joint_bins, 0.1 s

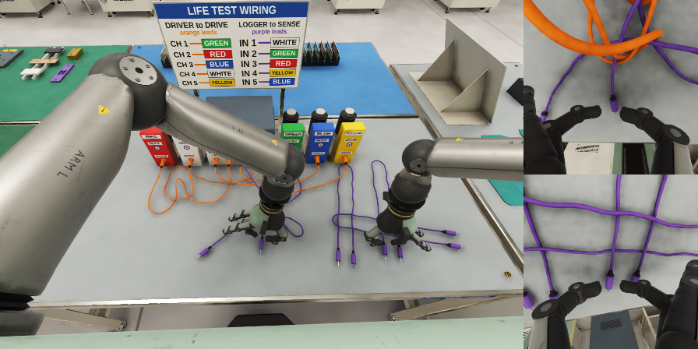R joints 94 58 -129 111 -68 -4 -127, 364 -373 23, -22 -10 -97, -3 -99 11, 23, tips 0 -21 129, 23 102 129, 0 20 130, -23 101 131. L joints 95 -7 -127 92 -61 14 -100, 392 -11 29, -16 17 -97, -32 -94 -11, 24, tips 0 21 129, 23 -102 129, 0 -20 131, -23 -103 129. Torso joints 775. Base. Head -2 53. Camera 129 -5 693, 60 -2 -80, -3 -100 0

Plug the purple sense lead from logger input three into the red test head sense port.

122 127 132 125 128 126 127 48 128 128 128 128 128 128 128 128 128 128 128 128 126 127 126 126 129 127 127 47 128 128 128 128 128 128 128 128 128 128 128 128 128 128 128 128 128 128
